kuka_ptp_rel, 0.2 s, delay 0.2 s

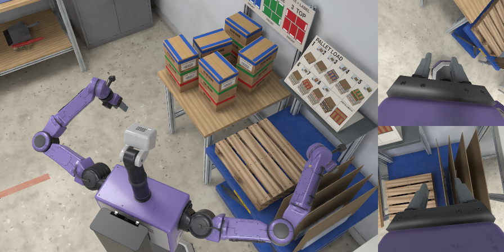R joints 124 79 72 77 47 92 5, 562 -634 366, 47 -32 -82, -57 -82 0, 65. L joints 142 86 68 115 68 114 -8, 446 362 389, 34 -19 -92, -7 -98 18, 47. Torso joints 684. Base. Camera -400 -431 1705, 54 27 -80, 43 -90 -2

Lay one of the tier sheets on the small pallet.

R: PTP_REL {A1 -1.45, A2 1.22, A3 -0.98, A4 1.68, A5 0.36, A6 -2.72, A7 2.50}
R: GRIP(39.1)
L: GRIP(7.8)
